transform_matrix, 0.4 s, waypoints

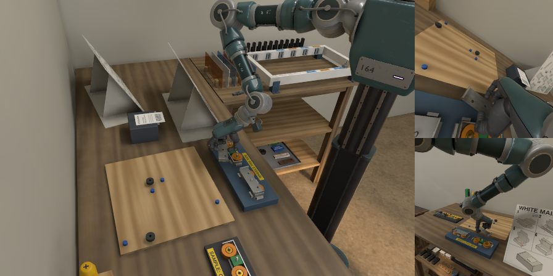R 281 -347 71, 0 0 -100, 67 -74 0, 18, tips 17 23 107, 17 67 108, 6 45 63, -10 42 56, -22 41 51. Base. Camera 968 119 754, -63 -49 -60, -64 77 4
matrix: 0.745 0.667 -0.002 0.281 0.667 -0.745 -0.004 -0.347 -0.004 0.001 -1.000 0.071; gripper: 0.018; thumb: 0.017 0.023 0.107; index: 0.017 0.067 0.108; middle: 0.006 0.045 0.063; ring: -0.010 0.042 0.056; little: -0.022 0.041 0.051
base: 0.000 0.000 0.000

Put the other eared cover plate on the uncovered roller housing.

matrix: 0.510 0.860 -0.006 0.229 0.860 -0.510 -0.001 -0.341 -0.004 -0.005 -1.000 0.060; gripper: 0.003; thumb: 0.017 0.033 0.104; index: 0.019 0.058 0.104; little: -0.021 0.041 0.051
